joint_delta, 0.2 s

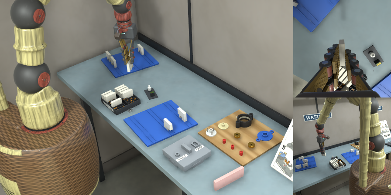R joints -9 13 33 94 1 39 -17, 572 87 136, 1 1 -100, 43 -90 0, 11. Torso joints 250. Base. Camera -620 -1279 1171, 56 60 -57, 68 -73 -9

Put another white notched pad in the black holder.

R536441522570492470615496 B500500500
